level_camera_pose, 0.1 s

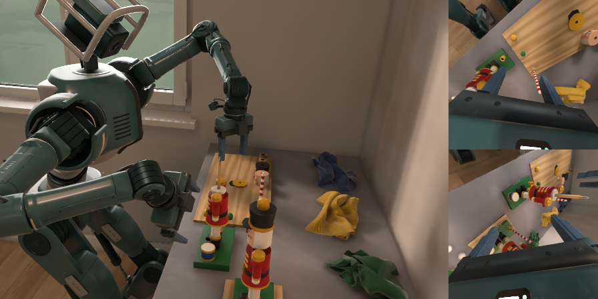R -55 523 789, 33 73 60, 18 -67 72, 110. L 52 529 1138, 0 100 -1, 81 0 59, 70. Base. Camera 1501, 2 41 91, 100 -5 0
R486631447533573560518433572110 L513632534500600499581500559070 B500500500

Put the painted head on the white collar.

L518639546500600500572500570070
